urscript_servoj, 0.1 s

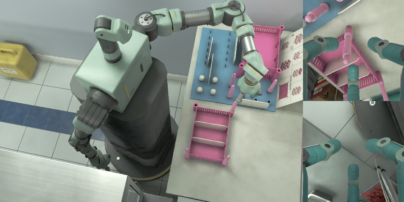R joints -26 11 -8 38 -141 18 118, -72 -290 479, -3 7 -100, 89 46 0, 40, tips 0 -28 147, 24 14 147, -24 14 147. L joints 88 42 -90 97 -126 106 36, 520 227 1072, 1 -1 -100, 97 25 1, 46, tips 0 31 147, 27 -16 146, -27 -16 147. Torso joints 502. Base. Camera 525 -447 2428, -25 31 -92, 88 47 -8
servoj([-0.4580, 0.1935, -0.1464, 0.6661, -2.4617, 0.3084, 2.0634]) # right
rq_move(184) # right
set_thumb([0.000, -0.028, 0.147]) # right
set_index([0.024, 0.014, 0.147]) # right
set_middle([-0.024, 0.014, 0.147]) # right
servoj([1.5380, 0.7349, -1.5756, 1.6921, -2.1934, 1.8574, 0.6234]) # left
rq_move(172) # left
set_thumb([0.000, 0.031, 0.147]) # left
set_index([0.027, -0.016, 0.146]) # left
set_middle([-0.027, -0.016, 0.147]) # left
set_torso([0.502])
set_base([0.000, 0.000, 0.0000])

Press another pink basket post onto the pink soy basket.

rq_move(183) # right
servoj([1.5270, 0.7638, -1.5771, 1.4835, -2.1918, 1.8488, 0.6226]) # left
rq_move(170) # left
set_thumb([0.000, 0.032, 0.147]) # left
set_base([0.000, 0.000, -0.0002])
